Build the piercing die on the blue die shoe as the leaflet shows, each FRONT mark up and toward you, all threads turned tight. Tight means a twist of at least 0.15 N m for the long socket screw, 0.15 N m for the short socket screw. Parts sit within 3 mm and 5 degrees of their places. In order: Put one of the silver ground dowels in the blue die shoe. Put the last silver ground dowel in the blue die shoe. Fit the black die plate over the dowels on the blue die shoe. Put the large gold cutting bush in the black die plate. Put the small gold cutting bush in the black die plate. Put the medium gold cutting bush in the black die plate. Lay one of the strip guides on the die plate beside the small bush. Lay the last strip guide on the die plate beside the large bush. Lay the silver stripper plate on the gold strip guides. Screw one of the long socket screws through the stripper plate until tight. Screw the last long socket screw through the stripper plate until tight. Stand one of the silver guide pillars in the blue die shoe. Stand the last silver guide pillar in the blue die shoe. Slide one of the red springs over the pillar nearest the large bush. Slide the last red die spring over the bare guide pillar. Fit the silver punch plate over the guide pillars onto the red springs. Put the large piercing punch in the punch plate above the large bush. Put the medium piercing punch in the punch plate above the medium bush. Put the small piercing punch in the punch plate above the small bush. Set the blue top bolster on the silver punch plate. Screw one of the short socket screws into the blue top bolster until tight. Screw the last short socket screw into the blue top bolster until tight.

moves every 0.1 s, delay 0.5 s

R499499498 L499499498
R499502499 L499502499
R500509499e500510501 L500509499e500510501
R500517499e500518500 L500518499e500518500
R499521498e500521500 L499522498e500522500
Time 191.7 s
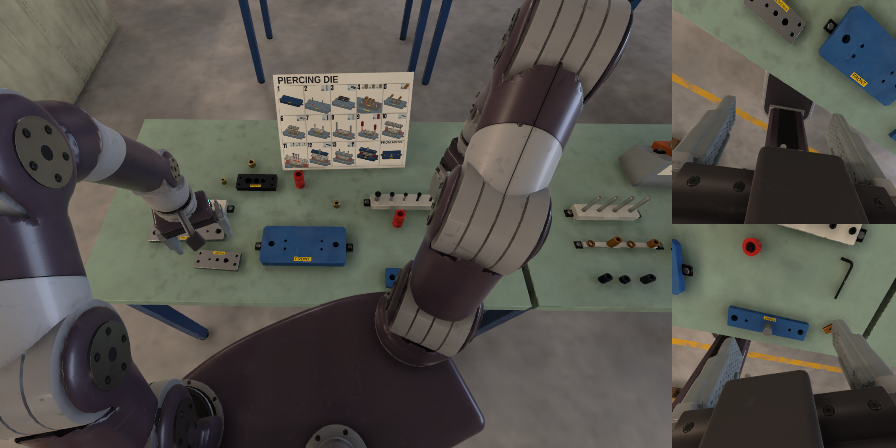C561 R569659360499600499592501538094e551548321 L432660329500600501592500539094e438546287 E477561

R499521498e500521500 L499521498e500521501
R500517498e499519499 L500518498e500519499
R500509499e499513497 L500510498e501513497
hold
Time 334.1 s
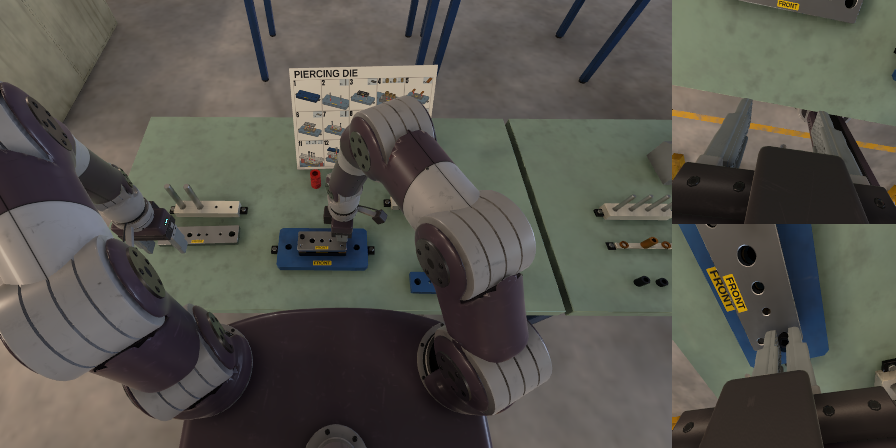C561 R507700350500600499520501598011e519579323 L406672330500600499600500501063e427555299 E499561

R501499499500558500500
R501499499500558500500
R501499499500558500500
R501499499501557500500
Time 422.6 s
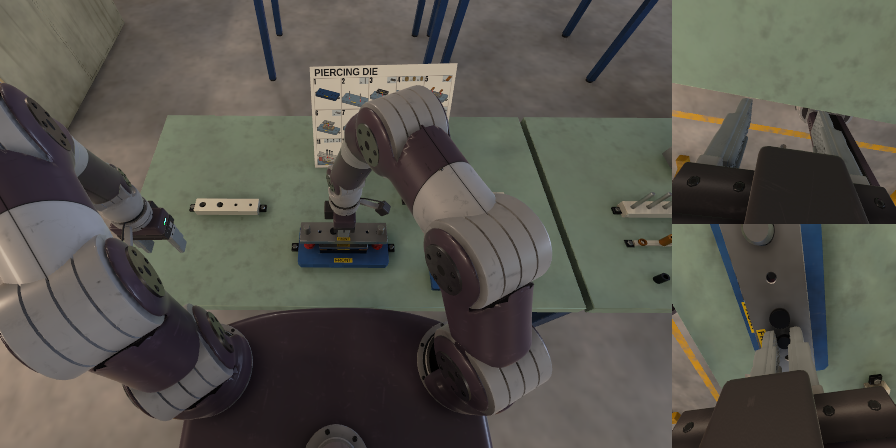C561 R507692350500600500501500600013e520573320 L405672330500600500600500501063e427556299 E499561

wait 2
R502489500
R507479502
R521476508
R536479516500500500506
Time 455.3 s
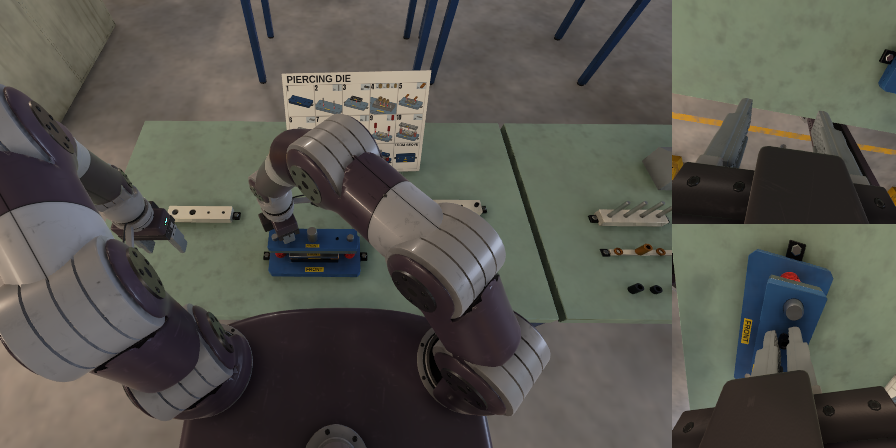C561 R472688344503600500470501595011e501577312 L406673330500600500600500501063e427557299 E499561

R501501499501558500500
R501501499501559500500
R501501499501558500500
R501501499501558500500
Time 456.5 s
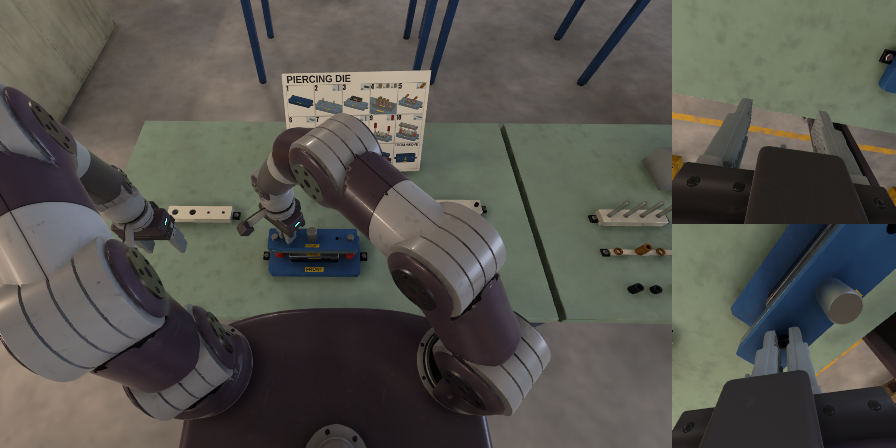C561 R472688344501600498561498420011e501577313 L405673330500600500600500501063e427557300 E499561

R501500499500511500500
hold
hold
hold
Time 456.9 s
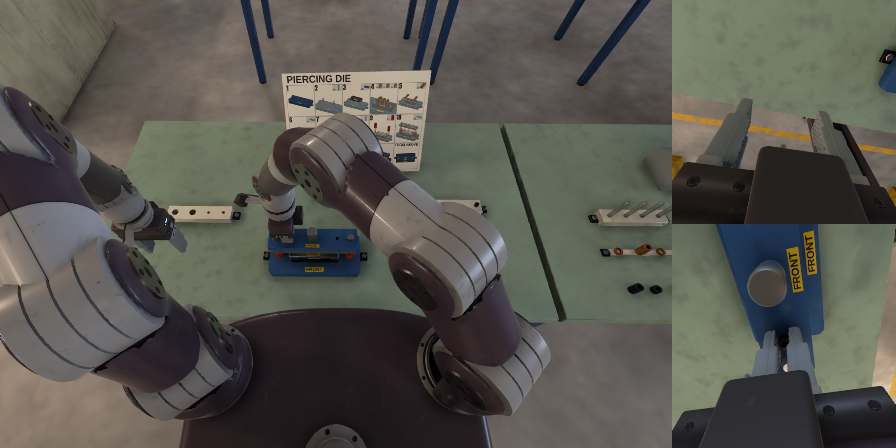C561 R472688344500600498487499401011e502577313 L406673330500600500600500501063e427557300 E499561

R501499499500475500500
R501498499500450499500
R501498499500442499500
R501498499500442500500
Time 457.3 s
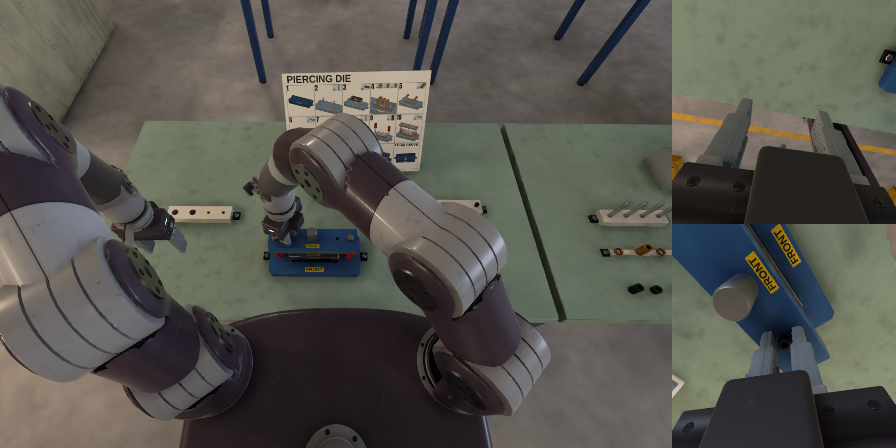C561 R472688344500600499458499409017e502577312 L406673330500600500600500501063e427557299 E499561

R501498499500443500500
R501498499499442500500
R501498499499441500500
R502499499499442501500
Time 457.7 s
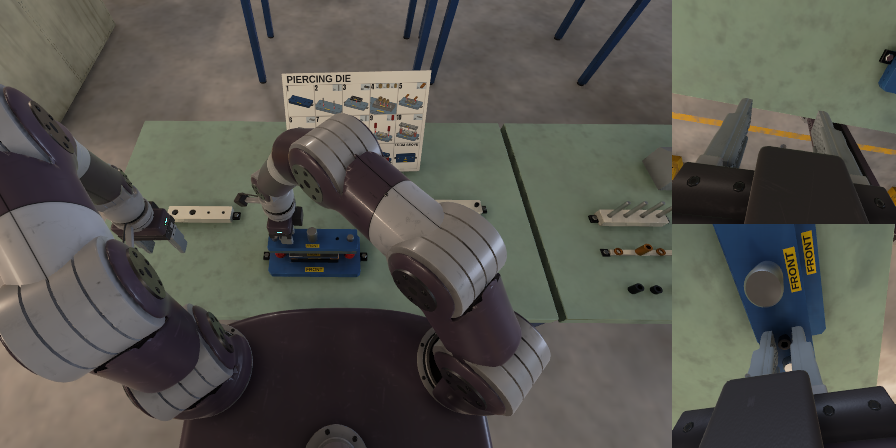C561 R472688344501600499506499400017e501577312 L406673330500600500600500501063e427557299 E499561

R501499499499443501500
R501499499500442500500
R501499499500442500500
R501499499499443500500
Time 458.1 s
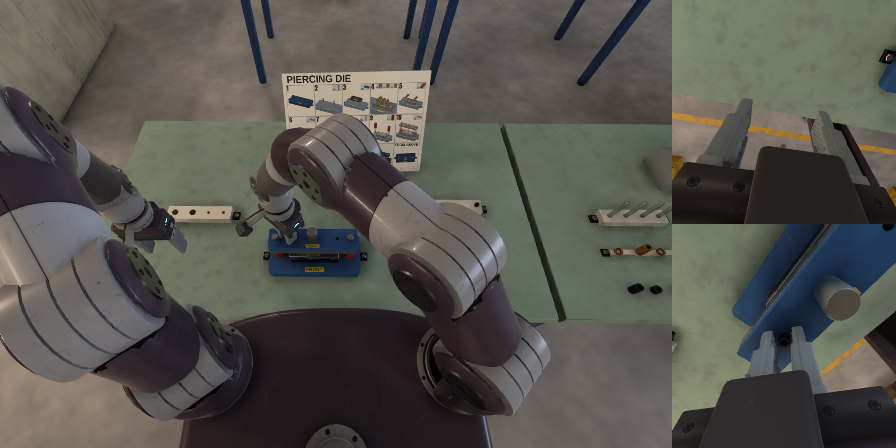C561 R472688344502600499582498443017e501576312 L406673330500600500600500501063e427557299 E499561

R501499499499442500500
R501499499500442500500
R501499499500442500500
R501499499499442500500
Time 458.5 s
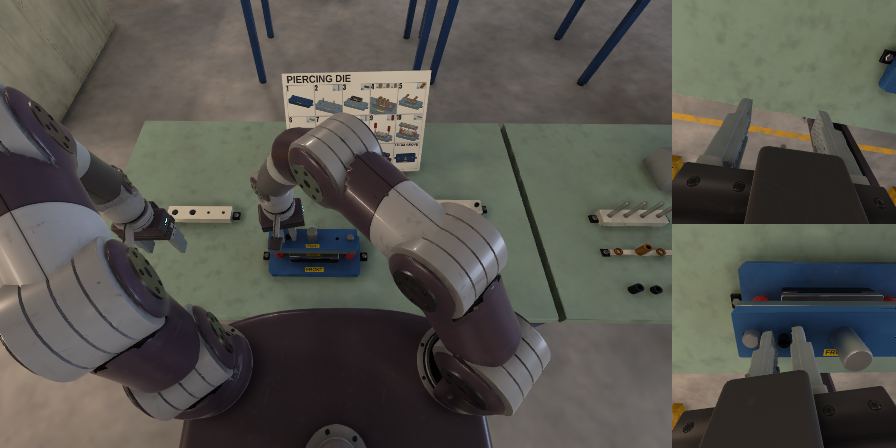C561 R472688344501600499596499529017e501576312 L406673330500600500600500501063e427557299 E499561

R501499499499442500500
R501500499500443501500
R501500499500442501500
R501499499500442500500
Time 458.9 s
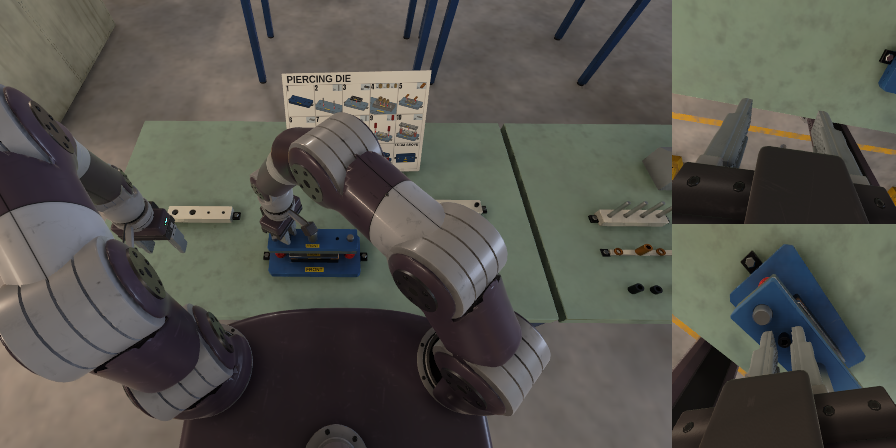C561 R472687344501600499538500593017e501576312 L406673330500600500600500501063e427557299 E499561

R501499499500443500500
R501499499499442500500
R501499499499442500500
R501499499500446501482
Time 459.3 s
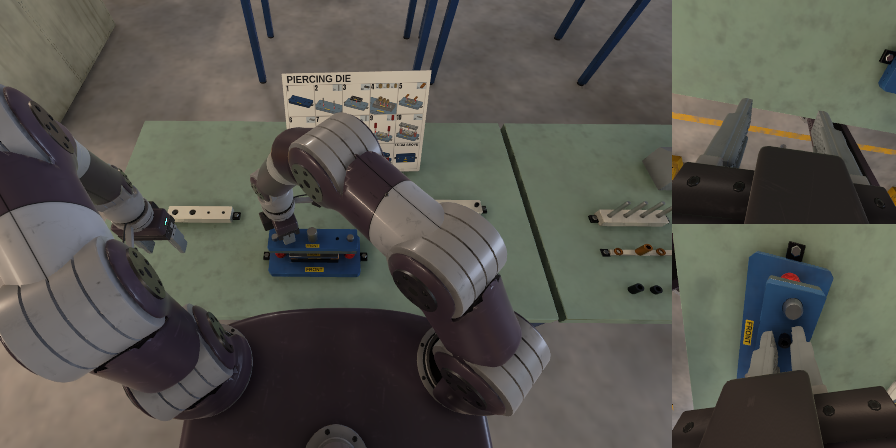C561 R472688344501600499451501587017e501576312 L406673330500600500600500501063e427557299 E499561

R501499499500467501500
R501499499500489500500
hold
hold
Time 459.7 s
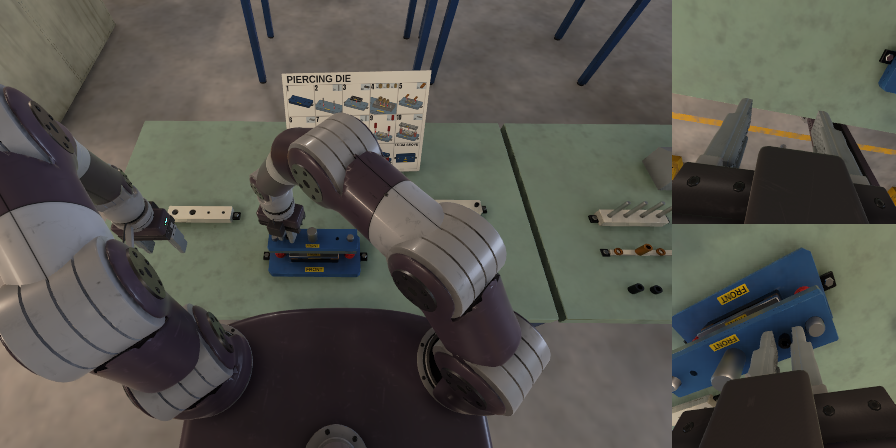C561 R472688344502600499401502516017e501576312 L406673330500600500600500501063e427557299 E499561

hold
R501499499500525500500
R501499499501550500500
R501499499501558500500
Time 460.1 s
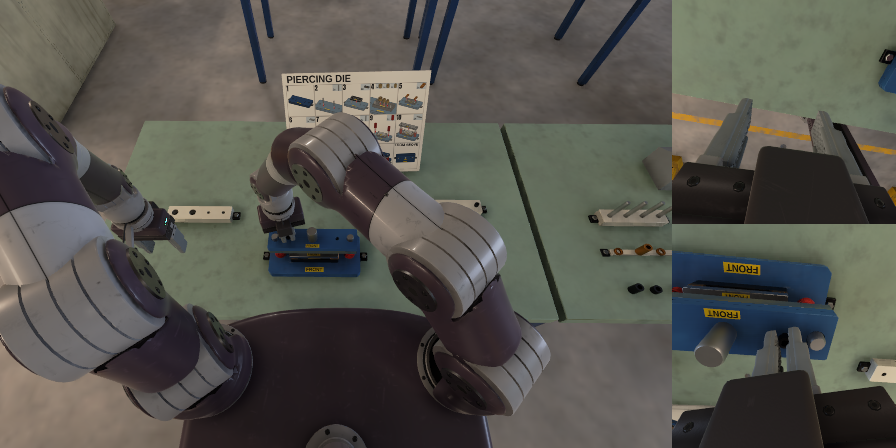C561 R472688344502600499403501475011e501576312 L406673330500600500600500501063e427557299 E499561

R501499499501559500500
R501499499501558500500
R501499499500558500500
R502499499500558500500
R502499499501558500500
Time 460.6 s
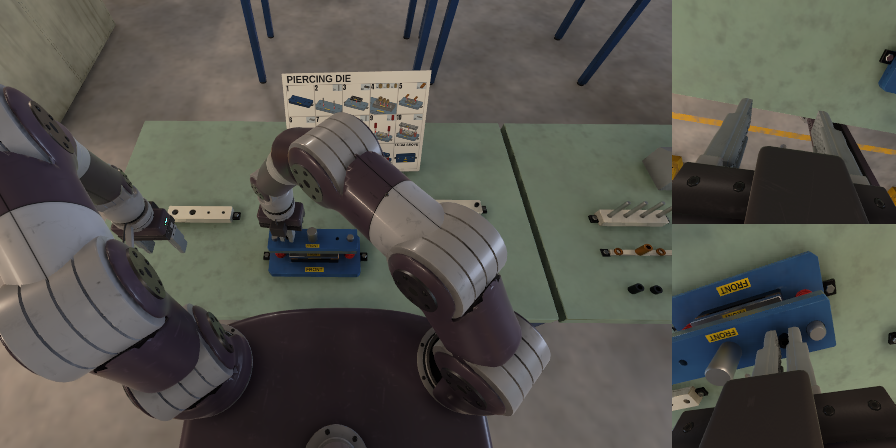C561 R472688344501600499403501524011e501576312 L406673330500600500600500501063e427557299 E499561

R502499499500558499500
R502499499500558500500
R502499499501557500500
R502499499501558500500
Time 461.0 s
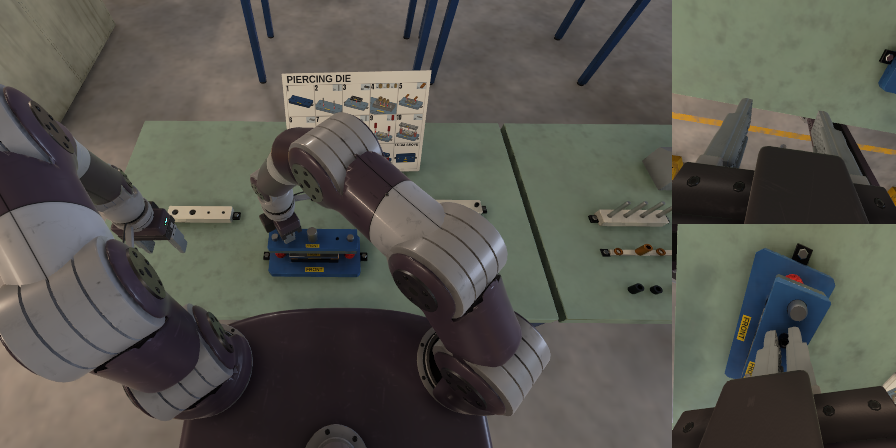C561 R472688344501600499459501591010e502576312 L406673330500600500600500501063e427557299 E499561

R501499499500559500500
R501499498500558500500
R501499498501558500500
R501499498500557500500
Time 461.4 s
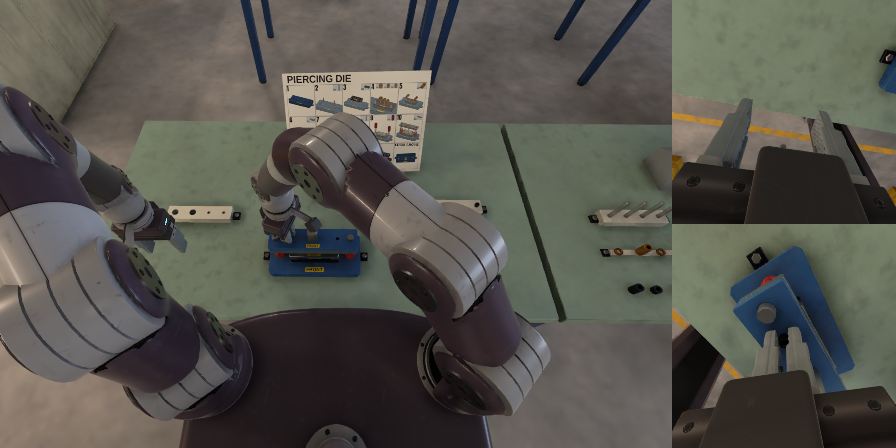C561 R472688344501600499545500589011e502576312 L406673330500600500600500501063e428557299 E499561

R501499498500559500500
R501499498501558500500
R501499499501557500500
R501499499500558500500
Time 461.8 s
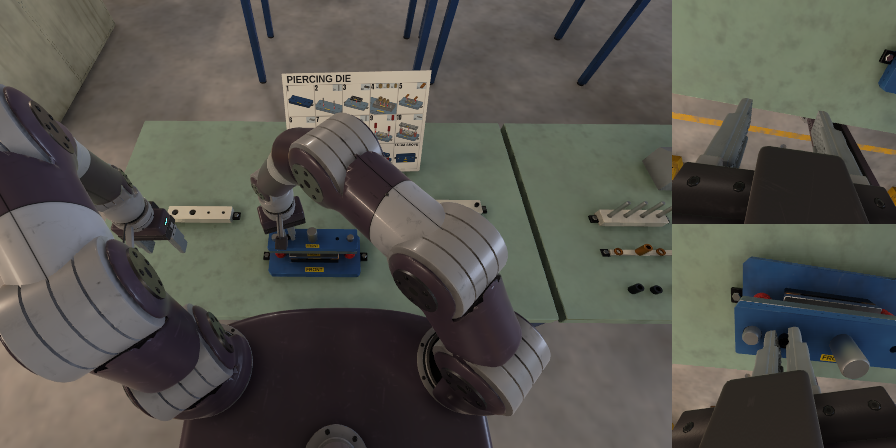C561 R472688344501600499598499520011e502576312 L406673330500600500600500501063e427556299 E499561

R501499499500558500500
R501499499501558500500
R501499499501558500500
R501499499501553500510
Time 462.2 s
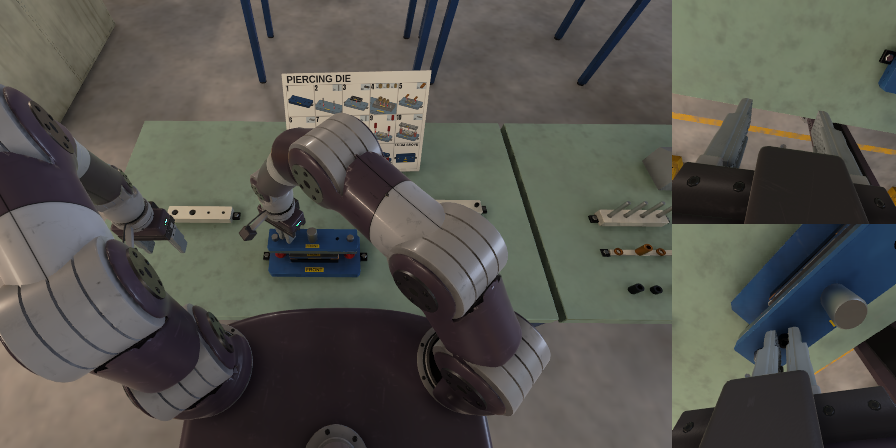C561 R472688344501600499576499436011e501576312 L406673330500600500600500501063e427556299 E499561

R501499499501534500507
hold
R501499499500501500500
hold
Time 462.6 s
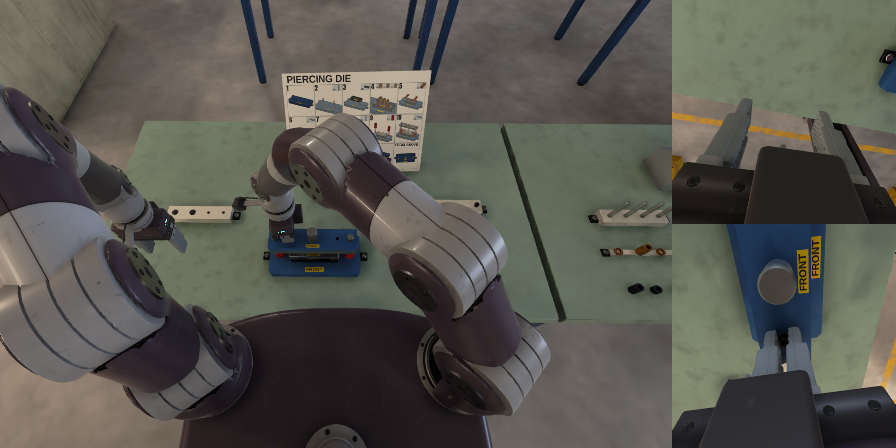C561 R472688344501600499498499400011e502576312 L406673330500600500600500501063e427557299 E499561

hold
R501499499500475500500
R501499499500450500500
R501499499500442500500
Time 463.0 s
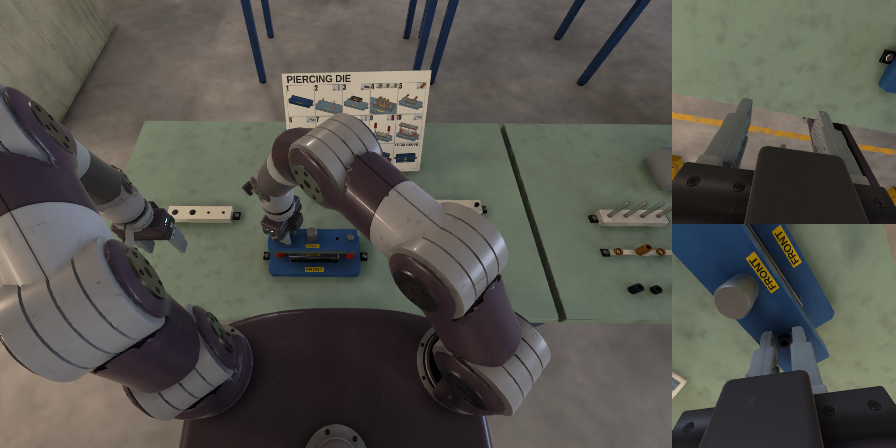C561 R472688344501600499458500409017e502576312 L406673330500600500600500501063e427557299 E499561

R501500499499442500500
R501500499499442500500
R501499499499442501500
R501499499499443501500
R501499499500442500500
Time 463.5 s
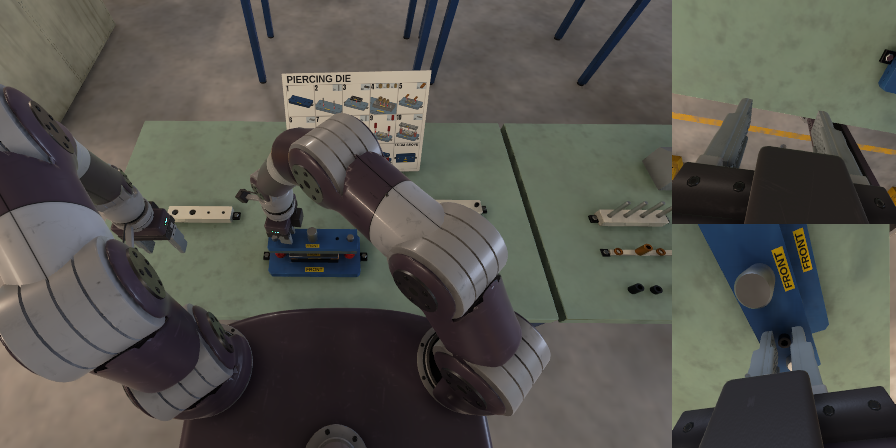C561 R472688344501600499494499400018e501576312 L406673330500600500600500501063e427557299 E499561

R501499499500442500500
R501499499499442500500
R501499499499443500500
R501499499500442500500
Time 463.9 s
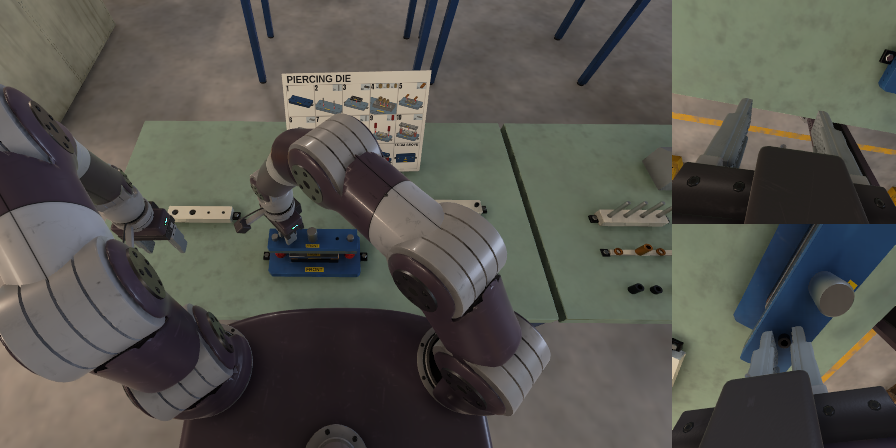C561 R472688344501600499575498434018e501576312 L406673330500600500600500501063e427557299 E499561

R501499499500441500500
R501499499499442500500
R501499499499442500500
R502499499500443500500
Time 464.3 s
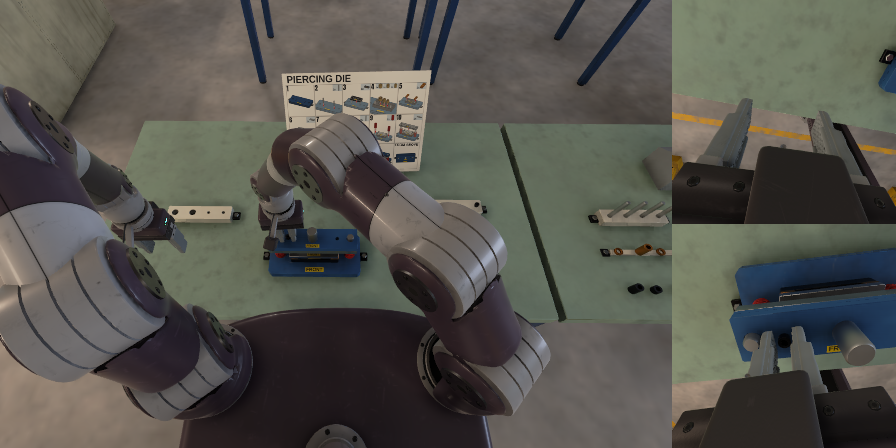C561 R472688344501600499599499517018e501576312 L406673330500600500600500501063e427557299 E499561

R502499499500443500500
R501499499499442500500
R501499499499442500500
R501499499500442501500
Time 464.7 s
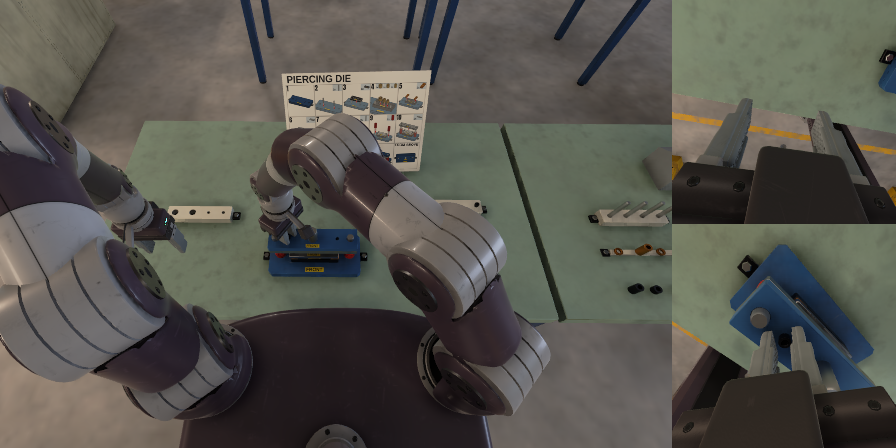C561 R472688344501600499547500588018e501576312 L406673330500600500600500501063e427557299 E499561

R501499499500442501500
R501499499499442500500
R501499499499443500500
R501499499500447501482
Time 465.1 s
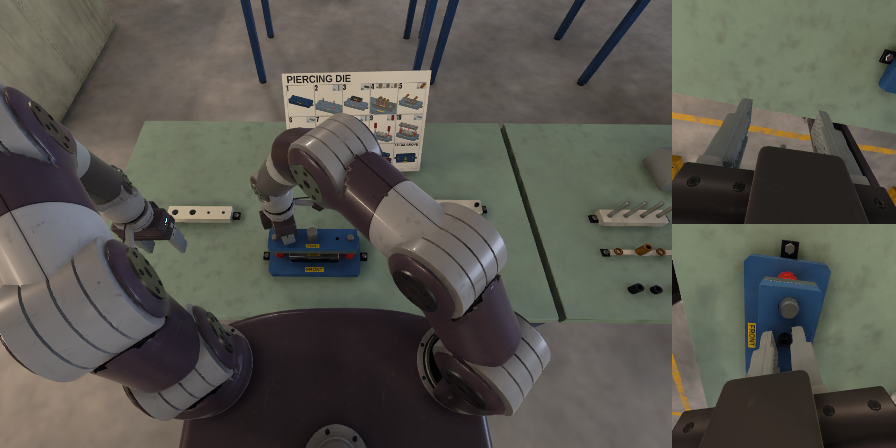C561 R472688344502600499461502592018e501576312 L406673330500600500600500501063e427557299 E499561

R501499499500467501500
R501499499500489500500
hold
hold
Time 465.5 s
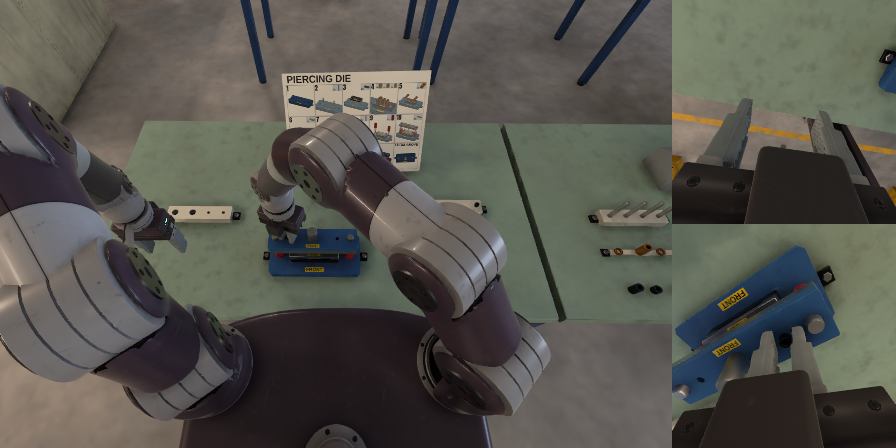C561 R472688344502600499403502526018e501576312 L406673330500600500600500501063e427557299 E499561

hold
R501499499500525500500
R501499499501550500500
R501499499501558500500
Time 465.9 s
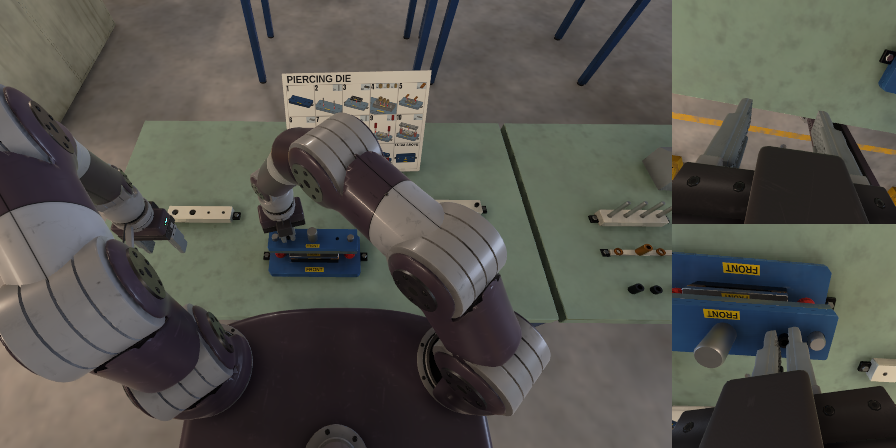C561 R472688344501600499403501475011e501576312 L406673330500600500600500501063e427557299 E499561

R501499499501557500500
R501499499501558500500
R501499499500558500500
R501499499500558500500
R501499499501557500500
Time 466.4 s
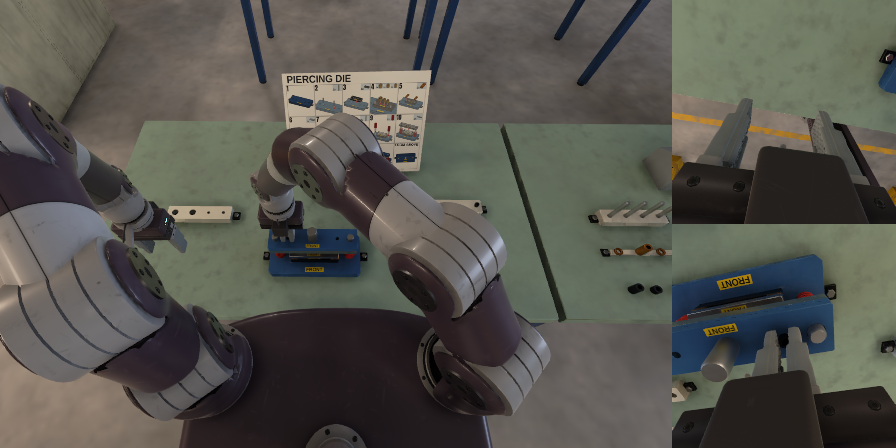C561 R472688344501600499401501514011e501576312 L406673330500600500600500501063e427557299 E499561

R501499499501557500500
R501499499500559500500
R501499499500558500500
R501499499500558500500
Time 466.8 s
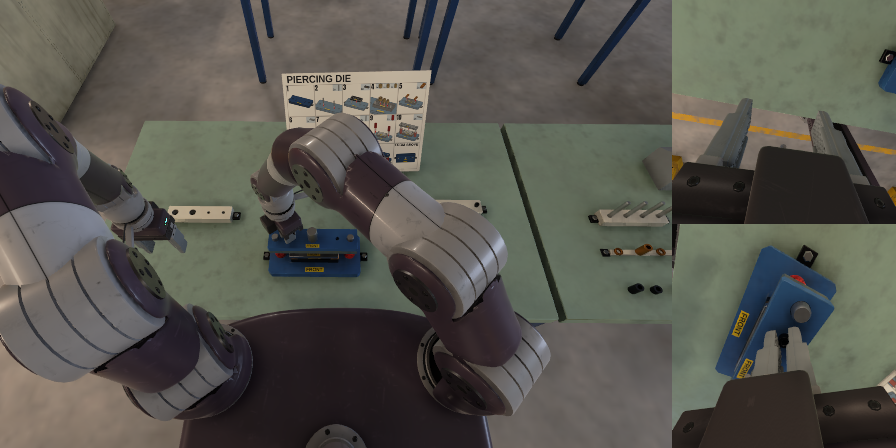C561 R472688344501600499449501586011e502576312 L406673330500600500600500501063e427557299 E499561

R501499499501558500500
R501499499501559500500
R501499499500558500500
R501499499500558500500
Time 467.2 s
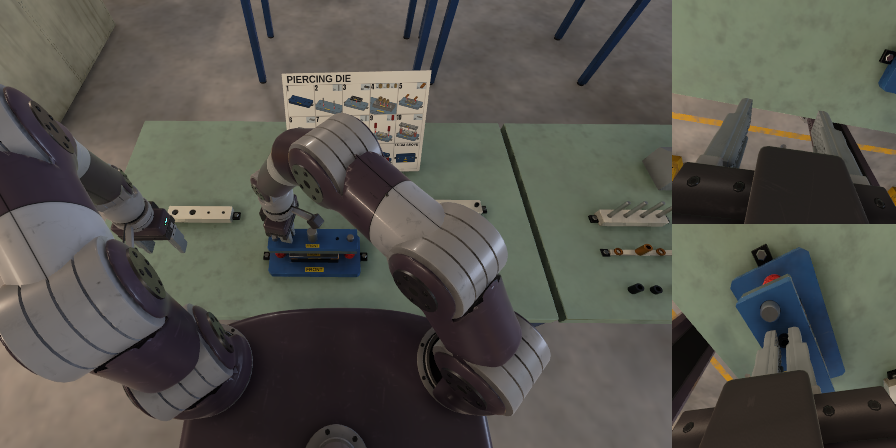C561 R472688344501600499545500589010e501576312 L406673330500600500600500501063e427557299 E499561

R501499499501558500500
R501499499501558500500
R501500499501558500500
R501500499501558500500
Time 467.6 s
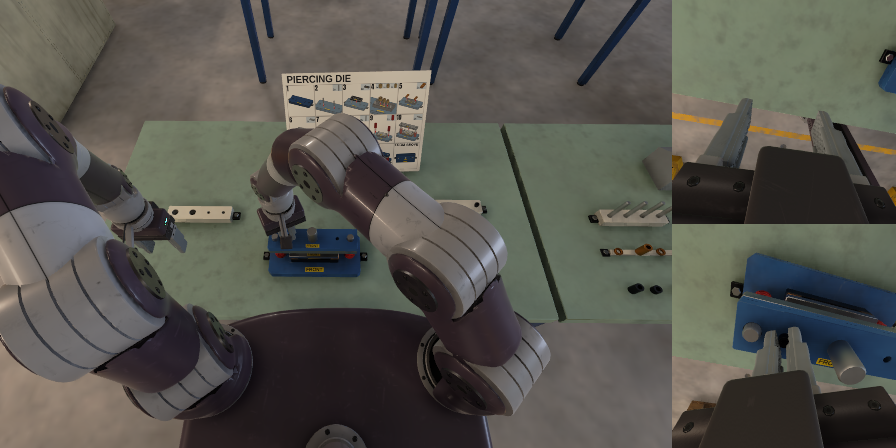C561 R472688344501600499595499531011e501576312 L406673330500600500600500501063e427557299 E499561

R501500499501558500500
R501500499501558500500
R501500499501559500500
R501500499501553500510
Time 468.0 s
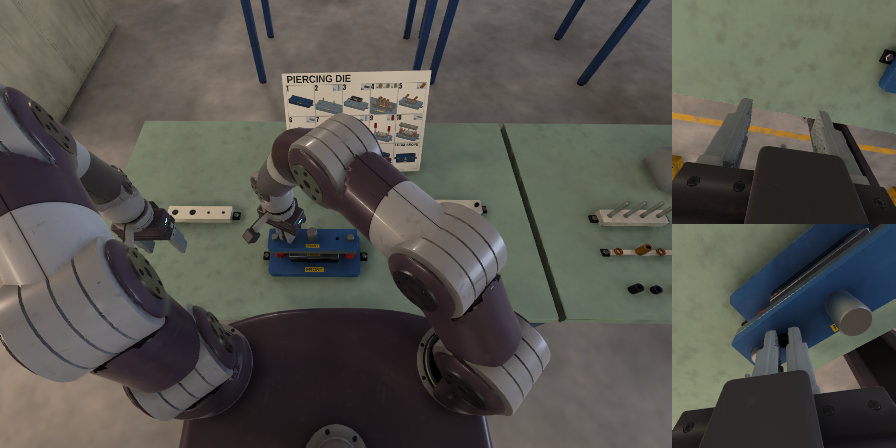C561 R472688344501600499577498436010e501577312 L406673330500600500600500501063e427557299 E499561

R501499499500533500507
R501499499500511500500
hold
hold
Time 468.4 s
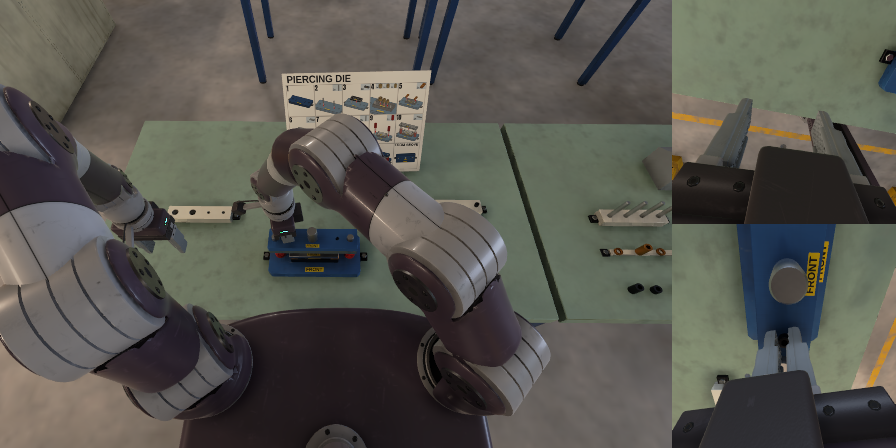C561 R472688344501600499508499400010e501577312 L406673330500600500600500501063e427557299 E499561

hold
hold
hold
R501499499500475500500
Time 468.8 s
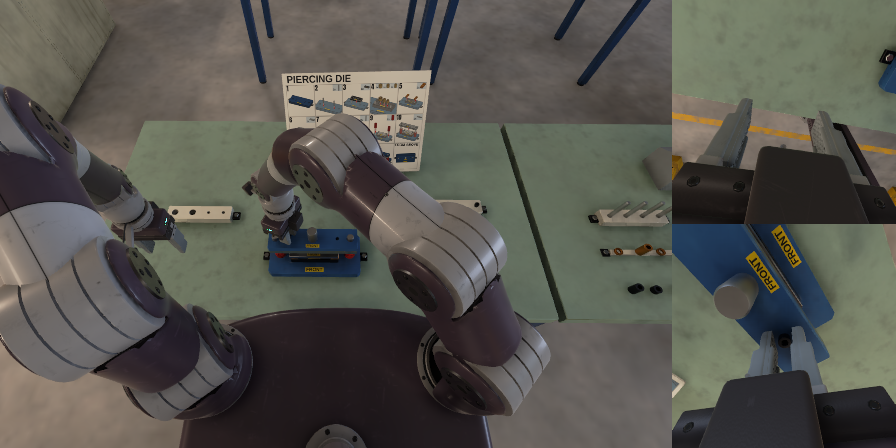C561 R472688344501600499458499409017e502577312 L406673330500600500600500501063e427557299 E499561

R501499499500450500500
R501499499500443500500
R501499499499442500500
R501499499499442500500
R501499499499443501500
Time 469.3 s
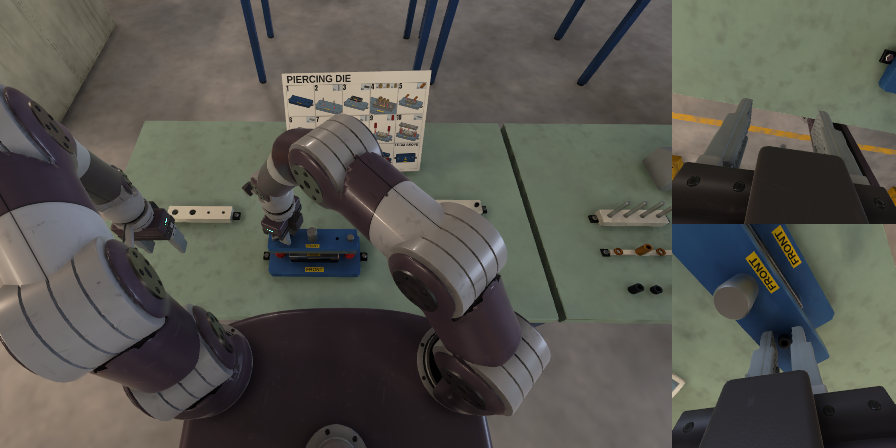C561 R472688344501600499463499407017e501577312 L406673330500600500600500501063e427557299 E499561

R501499499499442501500
R501499499500441500500
R501499499500443500500
R501499499499443500500
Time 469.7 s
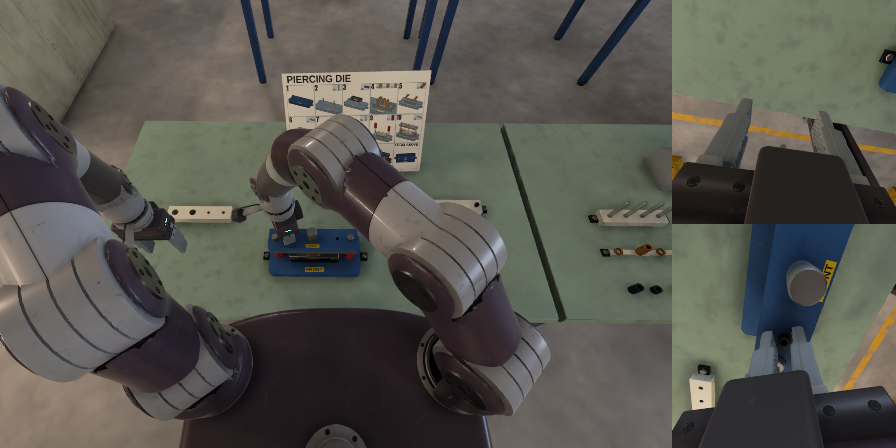C561 R472688344502600499549498413017e501577312 L406673330500600500600500501063e427557299 E499561

R501499499499442500500
R501500499499441500500
R502500499499442500500
R502499499500442500500
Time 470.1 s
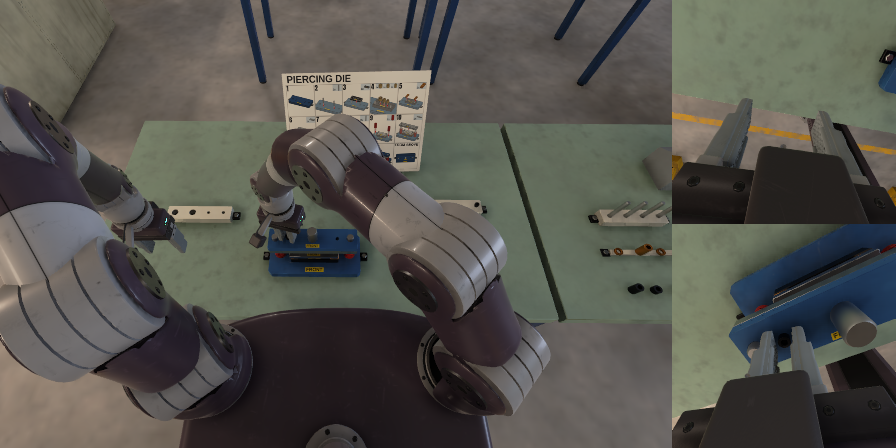C561 R472688344501600499599499484017e501577312 L406673330500600500600500501063e427557299 E499561

R501499499500442501500
R500499499499442501500
R501499499499442500500
R501499499500442500500
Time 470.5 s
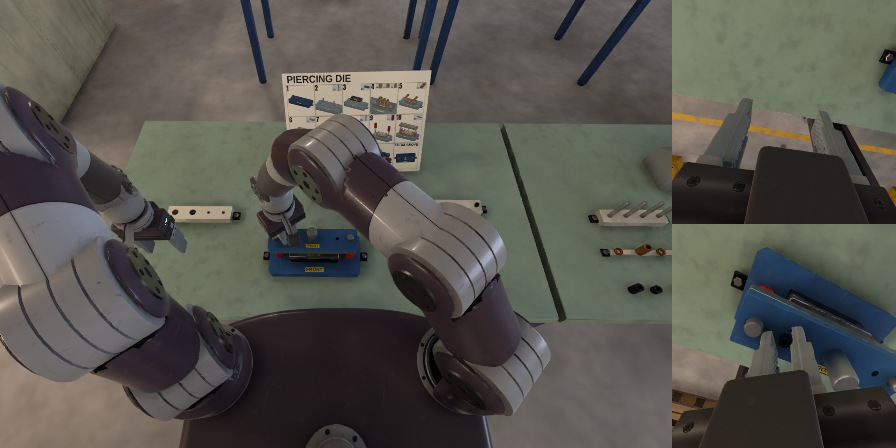C561 R472688344502600499574500567017e501577312 L406673330500600500600500501063e427557299 E499561

R501499499500442500500
R501499499500442500500
R501499499500442501500
R501499499499442501500
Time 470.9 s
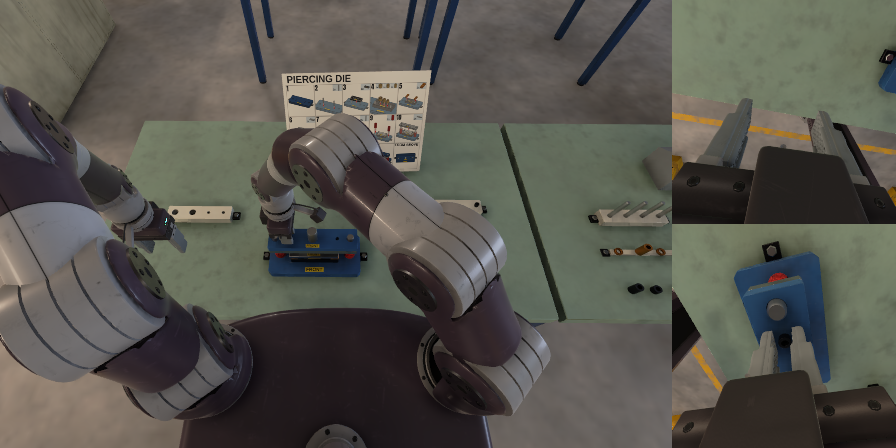C561 R472688344501600499494502600017e501577312 L406673330500600500600500501063e427557299 E499561

R501499499500443500500
R501499499500446500482
R501499499500466500500
hold
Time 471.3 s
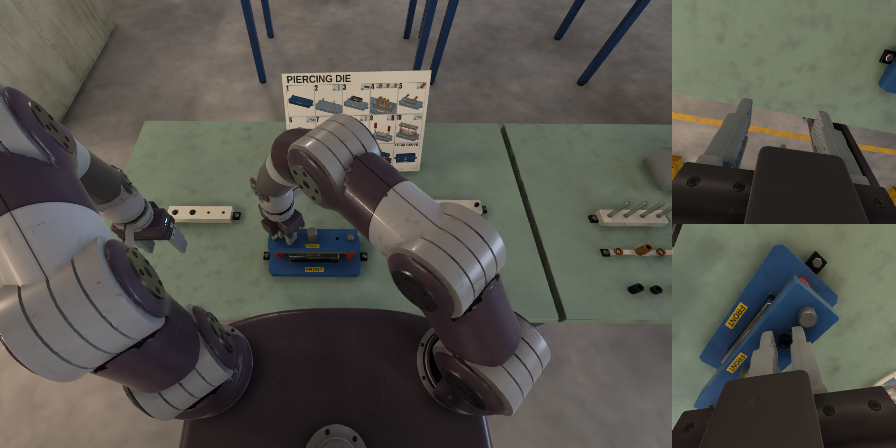C561 R472688344501600499418502557017e501577312 L406673330500600500600500501063e427557299 E499561

hold
hold
hold
R501499499500525500500
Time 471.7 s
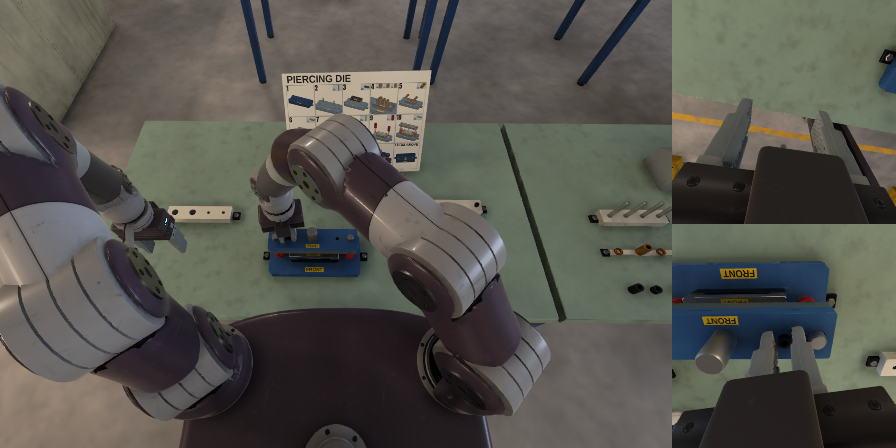C561 R472688344502600499402501479011e501577312 L406673330500600500600500501063e427557299 E499561

R501499499500550500500
R501499499501557500500
R501499499501557500500
R501499499501557500500
R501499499501558500500
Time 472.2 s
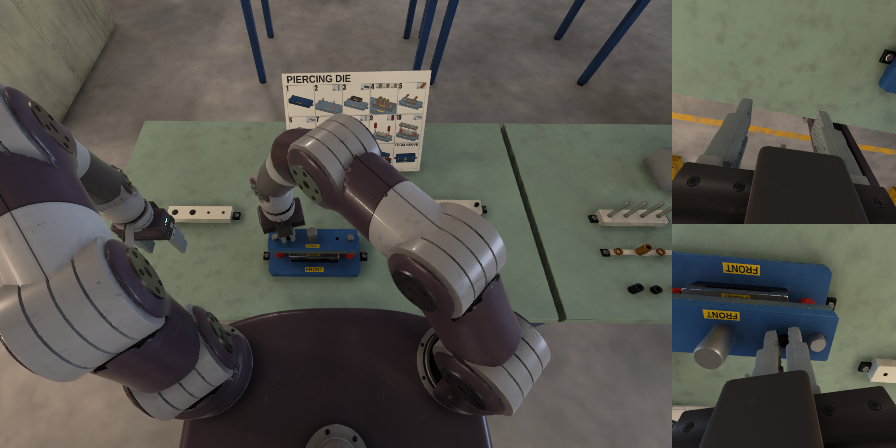C561 R472688344502600499403501476011e501577312 L406673330500600500600500501063e427557299 E499561

R501499499501559500500
R502499499500559500500
R502499499500557500500
R502499499500557500500
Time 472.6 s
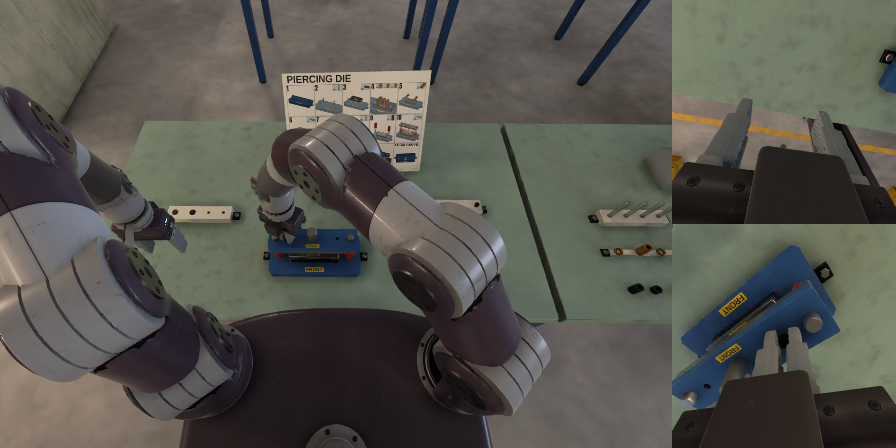C561 R472688344501600499416502555011e501577312 L406673330500600500600500501063e427557299 E499561

R502499499501558500500
R502499499501559500500
R501499499500558500500
R501499498500558500500
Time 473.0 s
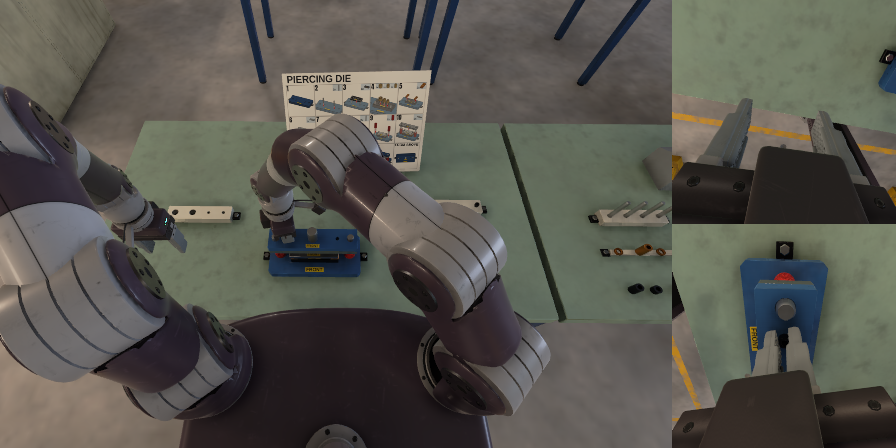C561 R472688344501600499491501600010e502577312 L406673330500600500600500501063e427557299 E499561

R501499498500557500500
R501499498500558500500
R501499498501558500500
R501499498501559499500
